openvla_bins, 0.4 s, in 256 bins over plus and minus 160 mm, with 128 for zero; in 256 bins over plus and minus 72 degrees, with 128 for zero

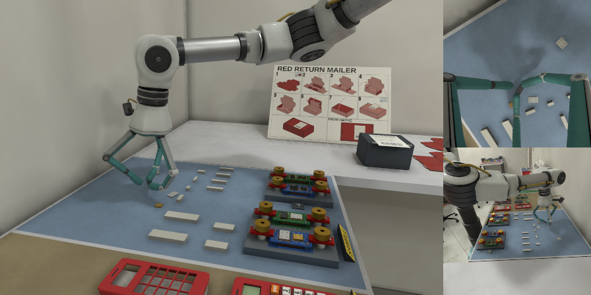R -166 101 648, -15 93 34, 93 1 37, 21, tips 0 -15 165, 15 7 167, -17 8 167. Base. Camera 298, 2 -95 -30

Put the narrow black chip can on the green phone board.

143 107 124 129 116 122 8 128 128 128 128 128 128 128 128 128 128 128 128
